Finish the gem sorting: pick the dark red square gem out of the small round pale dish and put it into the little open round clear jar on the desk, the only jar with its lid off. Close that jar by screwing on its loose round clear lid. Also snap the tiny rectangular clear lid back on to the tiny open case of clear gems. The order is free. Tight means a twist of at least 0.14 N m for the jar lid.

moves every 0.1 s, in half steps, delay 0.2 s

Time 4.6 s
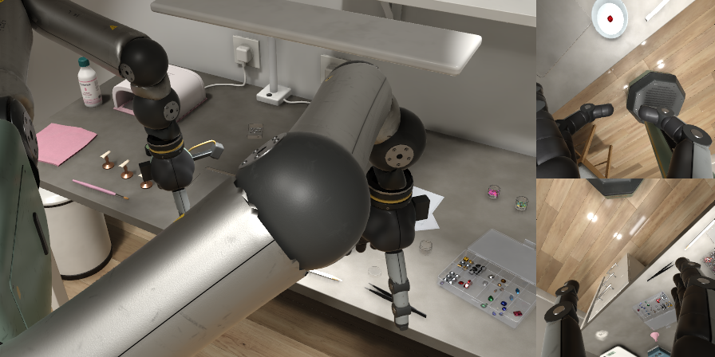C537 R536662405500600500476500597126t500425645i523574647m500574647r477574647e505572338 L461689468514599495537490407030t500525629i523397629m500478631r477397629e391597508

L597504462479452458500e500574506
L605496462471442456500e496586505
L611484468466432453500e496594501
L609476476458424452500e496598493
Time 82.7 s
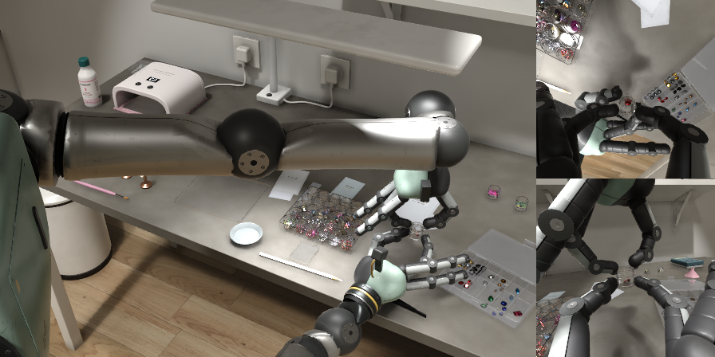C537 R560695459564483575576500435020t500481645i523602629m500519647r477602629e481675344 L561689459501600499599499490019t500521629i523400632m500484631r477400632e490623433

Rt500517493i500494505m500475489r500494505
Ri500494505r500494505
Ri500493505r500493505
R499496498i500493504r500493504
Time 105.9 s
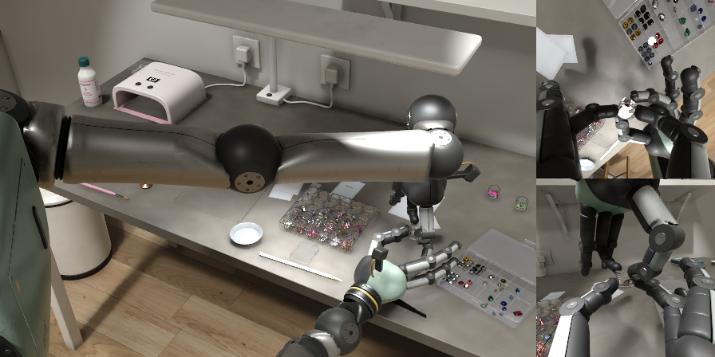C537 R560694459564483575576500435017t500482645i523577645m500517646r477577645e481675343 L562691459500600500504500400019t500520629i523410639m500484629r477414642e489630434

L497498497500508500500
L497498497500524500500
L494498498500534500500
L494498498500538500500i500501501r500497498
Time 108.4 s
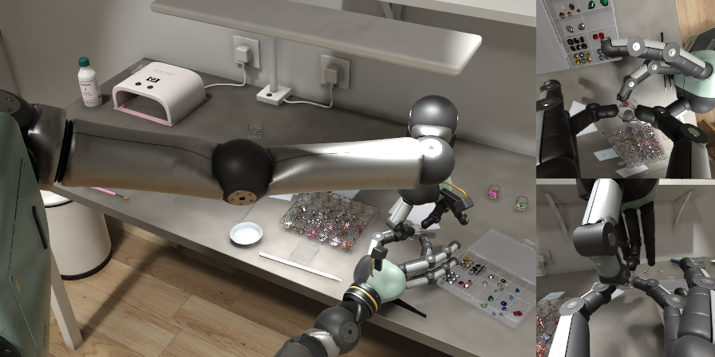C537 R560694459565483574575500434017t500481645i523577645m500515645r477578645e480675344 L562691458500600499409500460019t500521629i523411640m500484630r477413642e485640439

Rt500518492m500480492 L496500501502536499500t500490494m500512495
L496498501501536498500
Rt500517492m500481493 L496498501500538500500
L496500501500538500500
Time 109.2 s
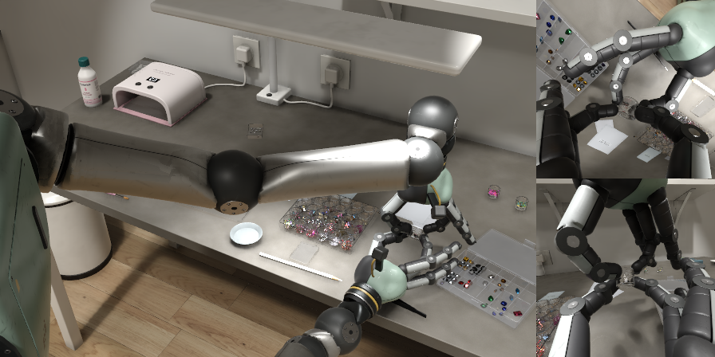C537 R561695459565483574576500434014t500483644i523577645m500515646r477578645e481675344 L562691457500600499400500507019t500520627i523411640m500483631r477413642e482646442

Rt500513495m500484494
Rt500510496m500488496
Rt500508497m500492497
Rt500506497m500494498
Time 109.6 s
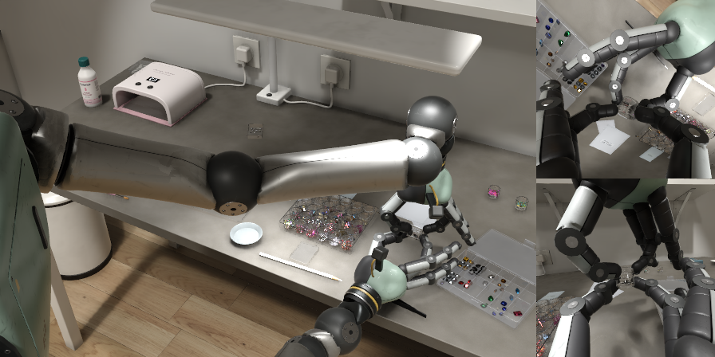C537 R561695459565483575576500434014t500483644i523577645m500515646r477578645e481675344 L562691457500600499400500507019t500520627i523411640m500483631r477413642e482646442

Rt500505498i500501500m500496499r500501500
Ri500503499m500496499r500503499
Rt500504498i500505498m500497499r500505498
Ri500506497m500497499r500506497
Rt500503499i500506497r500506497 Lt500492497m500515490
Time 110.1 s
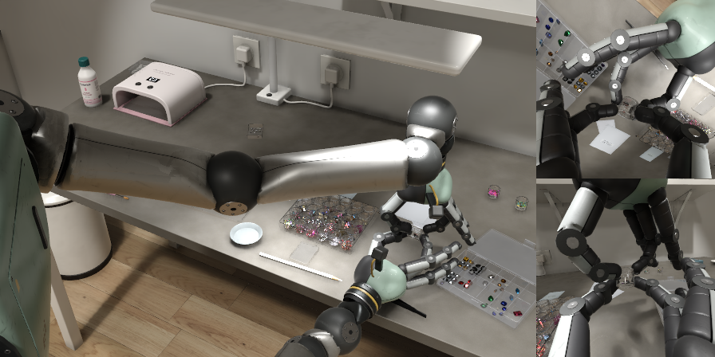C537 R561695459564483575576500435017t500482645i523579644m500517646r477579644e481675344 L562691457500600499400500507019t500520627i523411640m500483631r477413642e482646441

Ri500506497r500506497
Rt500502500i500501499m500498500r500501499
Rt500501500i500497502m500499500r500497502
Rt500500499i500496502m500501500r500496502 Lt500490496m500513493
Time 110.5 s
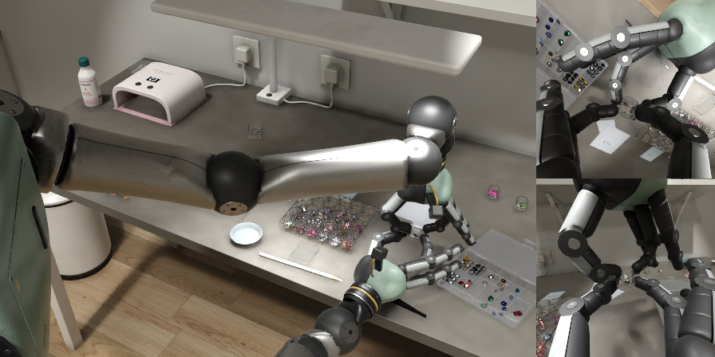C537 R560694459564483575576500435018t500481645i523586641m500517646r477586641e481675344 L562691458500600499400500507019t500521629i523411640m500484630r477413641e482646441

Rt500500499
Rt500499499m500501499
Rm500501500
Rt500498500m500503500
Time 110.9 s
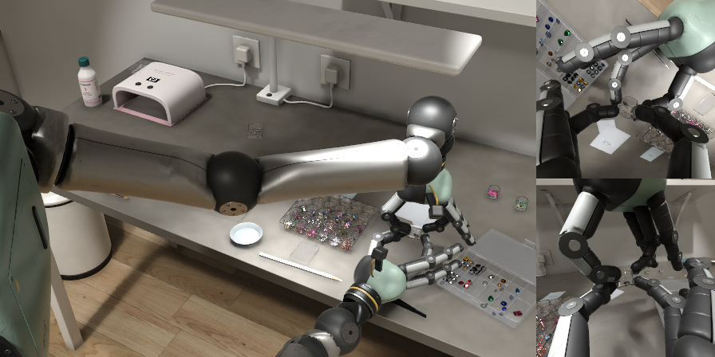C537 R560694459564483575576500435021t500479645i523582643m500519646r477582643e481675343 L562691458500600499400500507019t500521630i523411640m500484629r477413641e482646441

Rt500498500
Rm500502500
Lt500489494m500513494
hold
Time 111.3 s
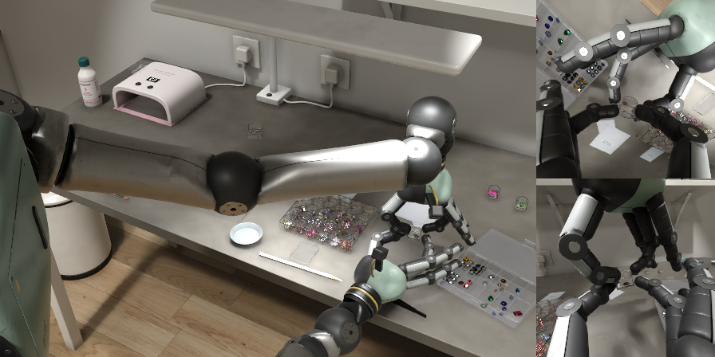C537 R561694459564483575576500435026t500477645i523582643m500521646r477582643e481675343 L562691458500600499400500507017t500520629i523411640m500485629r477413641e482646441

Lt500490495m500512494
R497498497t500501500 Lt500493496m500509496
R495496494i500504498r500504498 Lt500496498m500505498
R492496491t500499500i500512493r500512493
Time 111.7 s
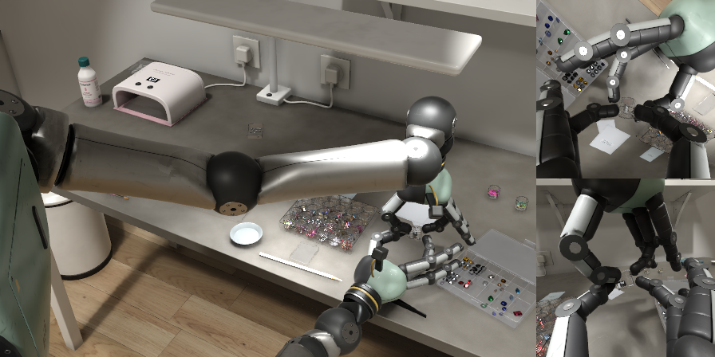C537 R560694459564483575576500435026t500477645i523582643m500521646r477582643e481675343 L562691458500600499400501507017t500520630i523411640m500484630r477413641e482646441

R493496490t500499500i500513492r500513492 Li500499499r500497498
Ri500512492m500501500r500512492e507498498
R497496495i500509493r500509493 Lr500496497
Ri500506495r500506495 Li500501501
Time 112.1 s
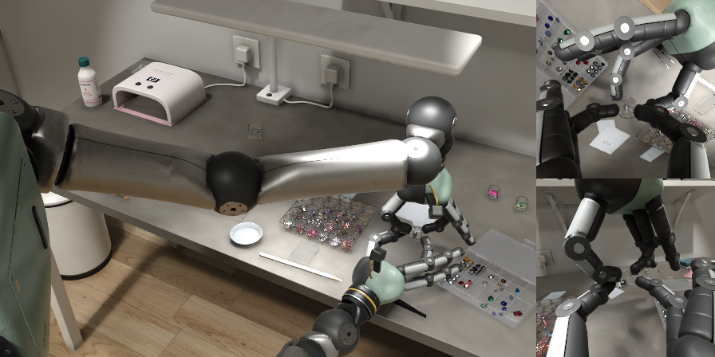C537 R559694457564483575576500435027t500477645i523593637m500521646r477593637e481676341 L562691458500600499400501507018t500520630i523411640m500484631r477413641e482646441

Li500502501
hold
R498498499497502495500i500501499r500501499 Li500499499r500495497
R502500501489504486500 Li500501500
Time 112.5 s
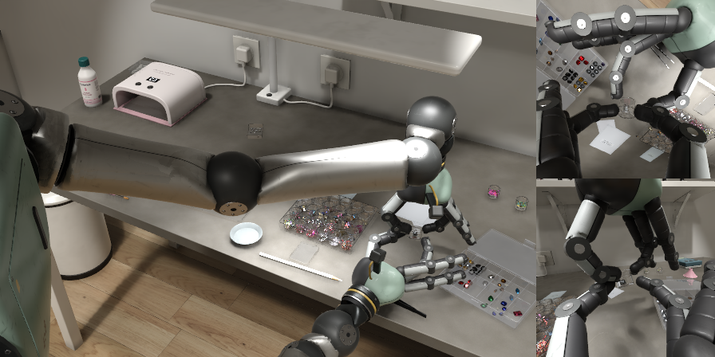C537 R559694457564483575576500435028t500476645i523600631m500522646r477600631e482676341 L562691458500600499400501507018t500520630i523412641m500484631r477413641e482646442

R503500503485504481500i500501499r500501499
R504500501481504478500i500501499r500501499
R502500501486504483500i500502499r500502499 Li500503502
R500498500492502491500
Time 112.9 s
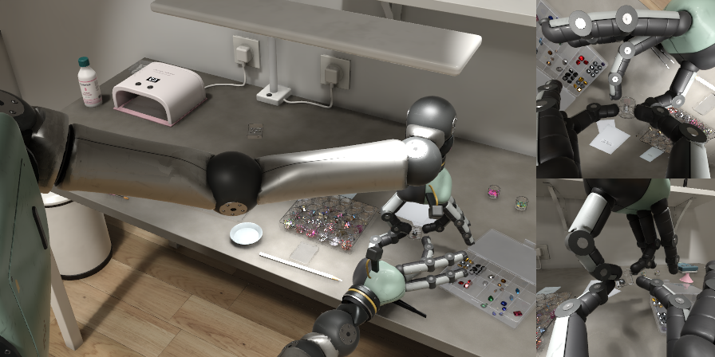C537 R560694458564483575573487433028t500476645i523601630m500522646r477601630e482674343 L562691458501600499400501507018t500520630i523414641m500484631r477410639e482646442

R498498499499500498500
hold
hold
Rt500503500m500497500
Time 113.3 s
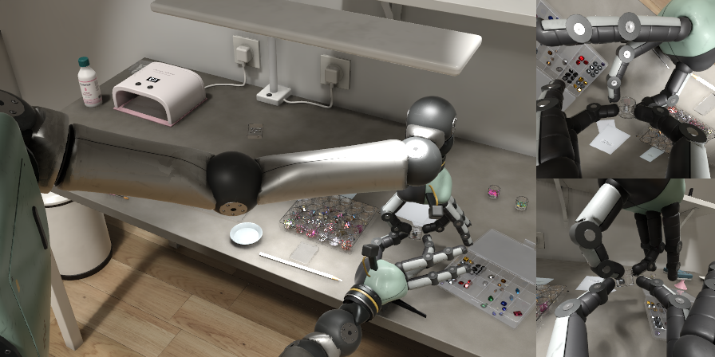C537 R561695458564483575572479434028t500476645i523603629m500522646r477603629e482674344 L562691458501600499400501507018t500520630i523416642m500484631r477410639e482647442

Rt500505500m500495500
hold
Rt500505500m500495500
Rt500501500m500499500
Rt500503499i500498501m500494498r500498501
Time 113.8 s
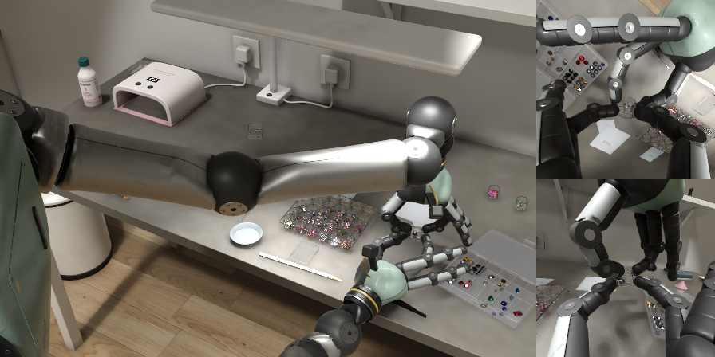C537 R561695458564483575572479433021t500479645i523603629m500519647r477603629e482674344 L562691458501600499400501507018t500520630i523416643m500484631r477410639e482647442

Rt500506498i500495504m500489496r500495504
Rt500509497i500494505m500487495r500494505
Ri500494505r500494505
Rt500509497i500494505m500487496r500494505
Ri500493505r500493505
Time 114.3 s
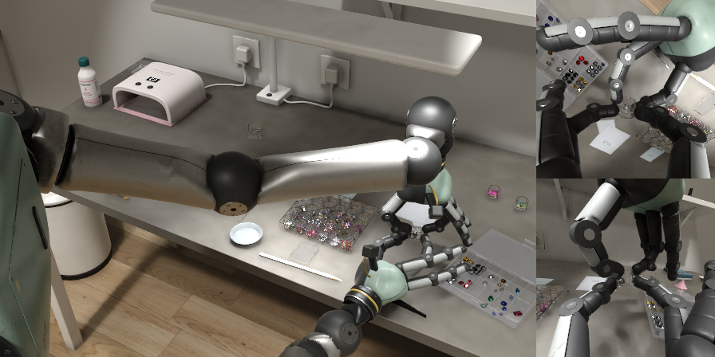C537 R561695458564483575572479433019t500480645i523597634m500517646r477597634e482674344 L562691458500600499400501507018t500520629i523416643m500484631r477410639e482647441

Ri500493504r500493504
Ri500493504m500487495r500493504
Ri500493504r500493504
Ri500493504r500493504
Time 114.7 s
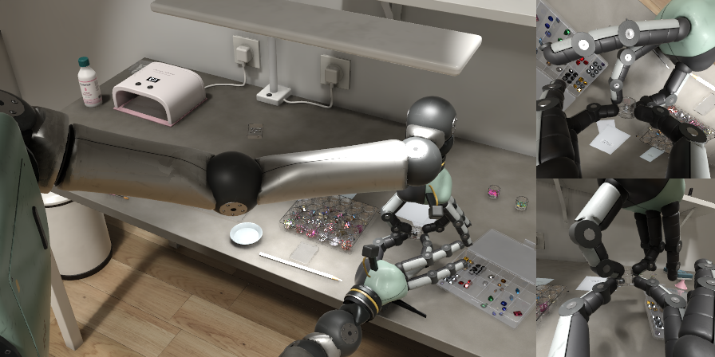C537 R561695458564483575572479433019t500480645i523589639m500517647r477589639e482674344 L562691458500600499400501507018t500520630i523416643m500484631r477410639e482647442

Ri500493504r500493504
Rt500509497i500493504r500493504
R496498499501500502500
R498498499507498506500
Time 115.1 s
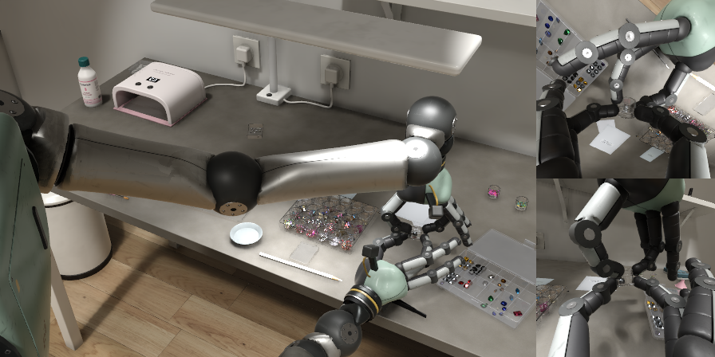C537 R561695458564483575572479433019t500480645i523582643m500517647r477582643e482674344 L562691458500600499400501507018t500520629i523416643m500484631r477410639e482647442

R498498501510498509500
R498498501509498511500
R498496501509498511500
R500496500509496511500
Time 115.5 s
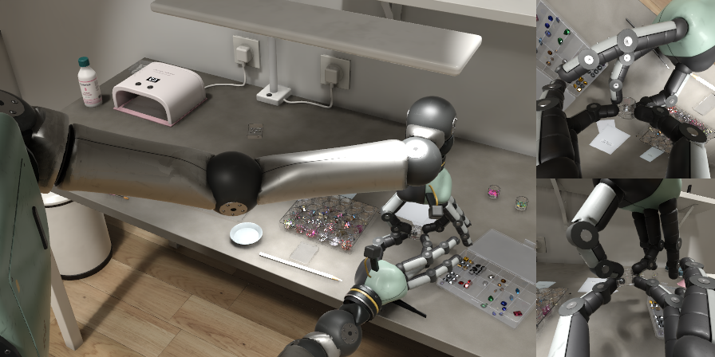C537 R561695459564482574573486433018t500481645i523578645m500517646r477578645e481674345 L562691458500600499400500506018t500520629i523416643m500484631r477410639e482647442

R499496502509496511500
R498496501508498509500
R498496499507498506500
hold
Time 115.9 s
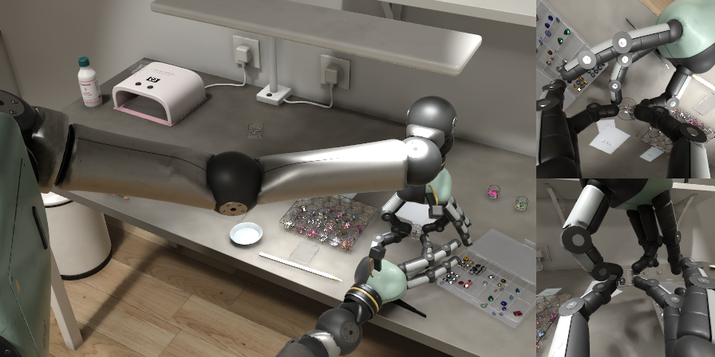C537 R561695460564483575575497434018t500481645i523578645m500517646r477578645e480674346 L562691458500600499400500507017t500519629i523416643m500484631r477410639e482646442

R499496498501500502500
hold
hold
Lt500498499m500503499r500499499
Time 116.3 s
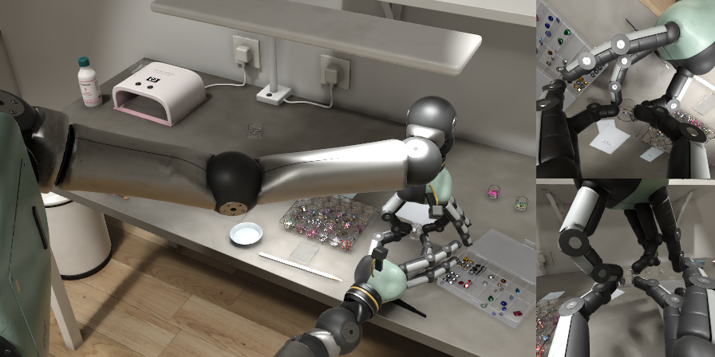C537 R561695460564483575576500435018t500481645i523578645m500517646r477578645e480674346 L562691458500600499400501507017t500519629i523416643m500485631r477410639e482646442

Lt500500501m500501500r500499500
Lt500501500m500499500
Lr500499499
Lt500502500m500498500
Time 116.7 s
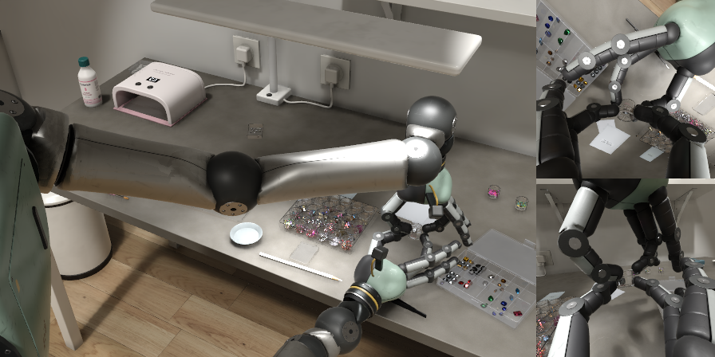C537 R561695460564483575576500435018t500481645i523578645m500517646r477578645e480674346 L562691458500600499400500507017t500519630i523416643m500484631r477410640e482646442

R499498498 Lt500502500
Lt500505500i500499499m500494500r500499500
Lt500507500i500490494m500492500r500494496
Lt500506500i500487492r500491493
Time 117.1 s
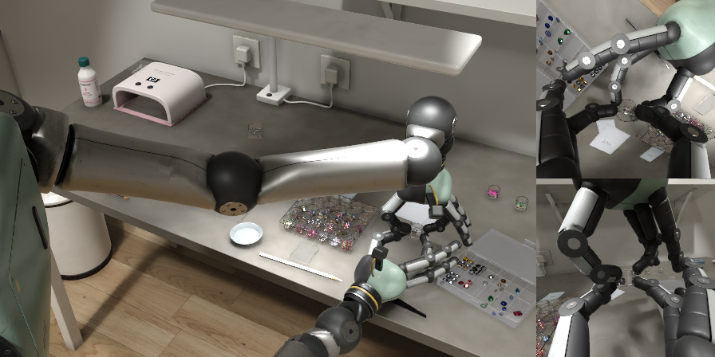C537 R561695460564483575576500435018t500481645i523578645m500517646r477578645e480674346 L562691458500600499400501507021t500521629i523416643m500482631r477410639e482646442

Li500488491
Li500491492
Li500493494r500496497
Li500492493
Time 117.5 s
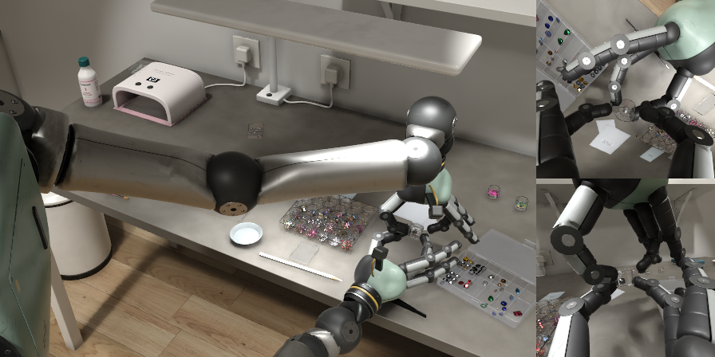C537 R561695460564483575576500435018t500481645i523578645m500517646r477578645e480674346 L562691458501600499400501507035t500527629i523404635m500475631r477403634e482647442

Lr500496497
Li500496496r500496497
Li500496497
hold
Li500497497
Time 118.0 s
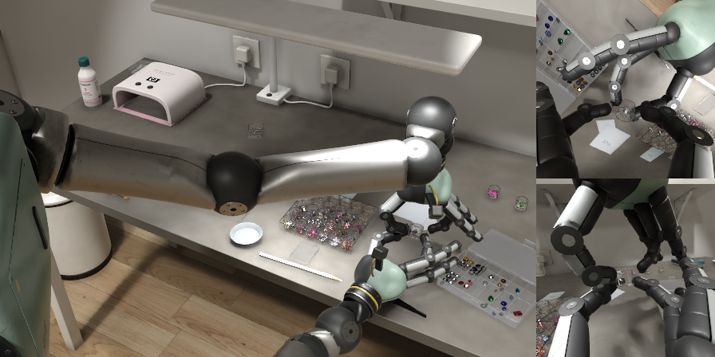C537 R561695460564483575576500435018t500481645i523578645m500517646r477578645e480674346 L562691458500600499400501507035t500528629i523400632m500475631r477399631e482647442

L498496499500496500500i500499499
L499496504500488500500
R499496498502500501500 L498498508500474500500
R499496498507498506500 L498498508500460500500
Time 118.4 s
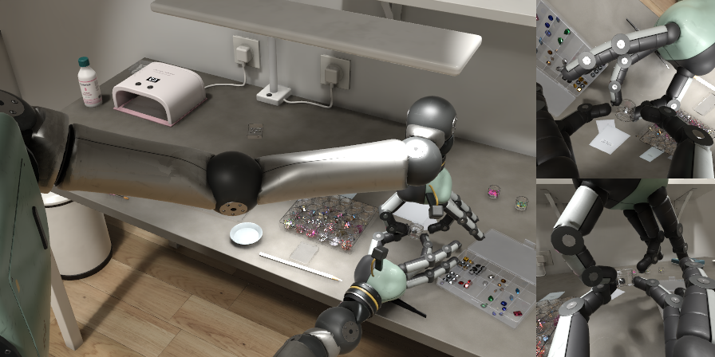C537 R561695460564483575576500435018t500481645i523578645m500517646r477578645e480674346 L562691458500600499400501504035t500528629i523397629m500475631r477398629e482646441

R497498497506498508500 L499498504500442500500
L499498502502424501500
L496500499502416501500
R499496498 L494500498500414500500
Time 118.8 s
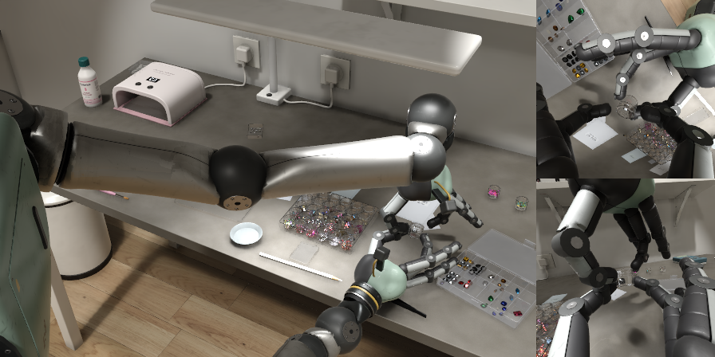C537 R561695460564483575576505435018t500481645i523578645m500517646r477578645e480675345 L563691460500600499405500469035t500528629i523397629m500475631r477398629e485640439

L494500500500412500500
L496500501500412500500
L496500499500432500500
L495500496502468501500
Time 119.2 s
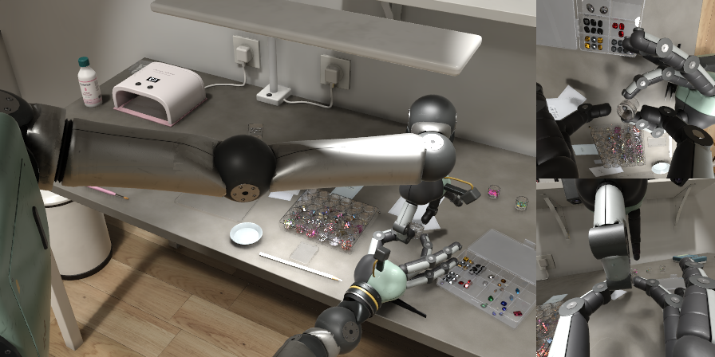C537 R561695460564483575576505435018t500481645i523578645m500517646r477578645e480675345 L563692461501600499451500413035t500528629i523397629m500475631r477398629e488634436

hold
L494496498500500500500
hold
hold
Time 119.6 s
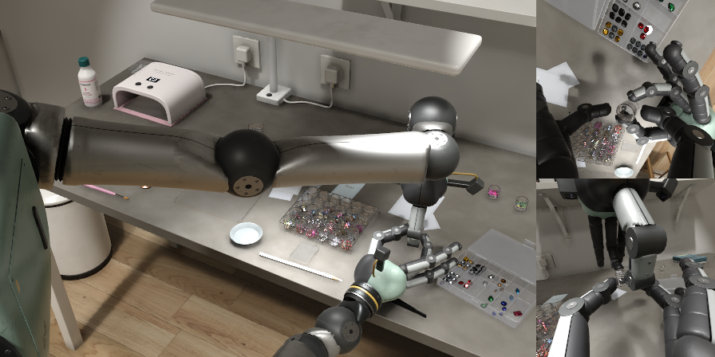C537 R561695460564483575576505435018t500481645i523578645m500517646r477578645e480675345 L563693461500600500465500406035t500528629i523397629m500475631r477398629e488633435

hold
L493500494
L492502491
L492500491
L494496492
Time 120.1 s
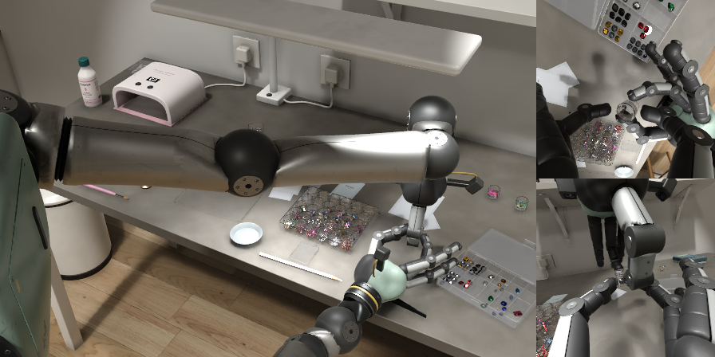C537 R561695460564483575576505435018t500481645i523578645m500517646r477578645e480675345 L562693460500600499465500406035t500528629i523397629m500475631r477398629e488633435

Rm500488496 L493492494
L493490494
L492490493
L492492493
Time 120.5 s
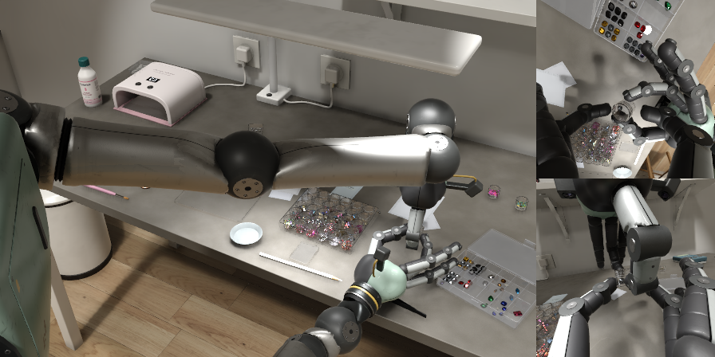C537 R561695460564483575576505435018t500481645i523578645m500517646r477578645e480675345 L562692459500600500464500407035t500528629i523397629m500475631r477398629e488632435

L492492493
L492492493m500500499
L493494496
L496496499m500501499
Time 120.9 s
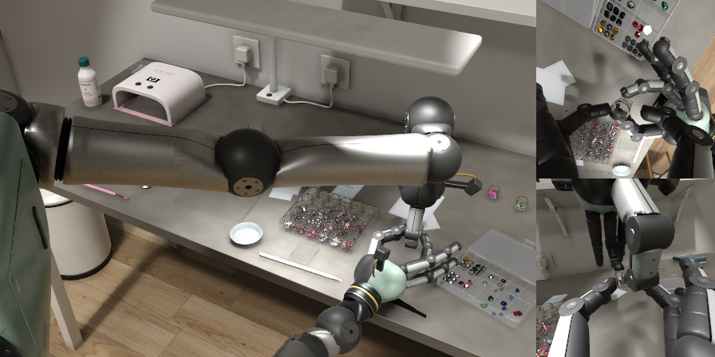C537 R561695460564483575576505435018t500481645i523578645m500517646r477578645e480675345 L561691459500600500464500407036t500528629i523397629m500474631r477398629e489631434

L499498504
L500498506
L499498504
L496498501
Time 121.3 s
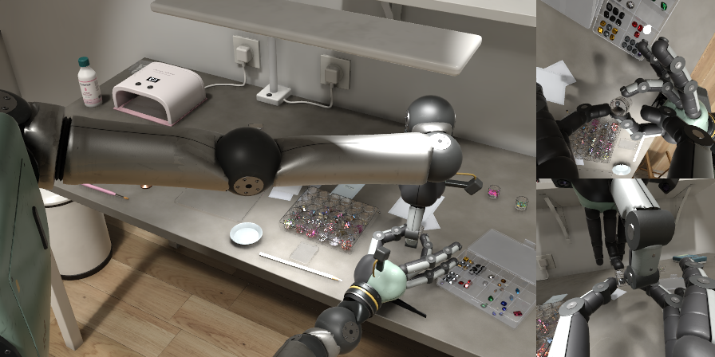C537 R561695460564483575576505435018t500481645i523578645m500517646r477578645e480675345 L562691460500600499464500407035t500528629i523397629m500474630r477398629e489631435

hold
hold
L496502499500510500500
L498508501500520500500
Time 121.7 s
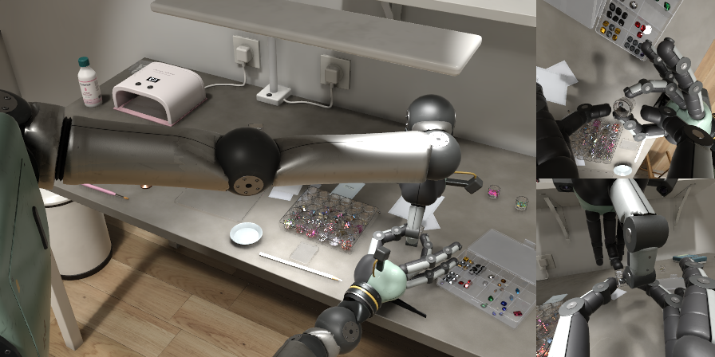C537 R561695460564483575576505435018t500481645i523578645m500517646r477578645e480675345 L562691460500600500464500407035t500528629i523397629m500475630r477398629e488632435

L498512501500522500500
L496510499500522500500
L493502494
L491498489501504498500
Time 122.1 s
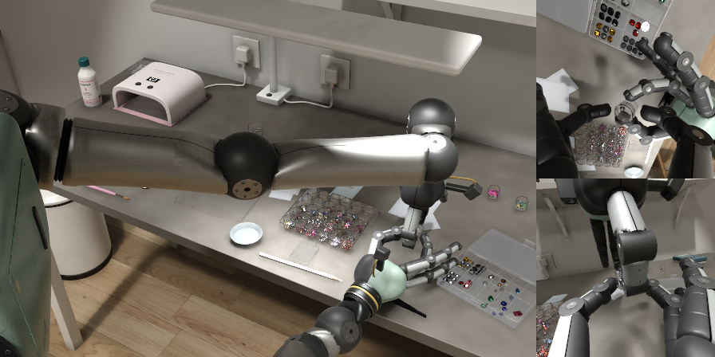C537 R561695460564483575576505435018t500481645i523578645m500517646r477578645e480675345 L562694460500600499449499414035t500528629i523397629m500475630r477398629e488635436

L493494490
L493492494
L493490496
L491492495
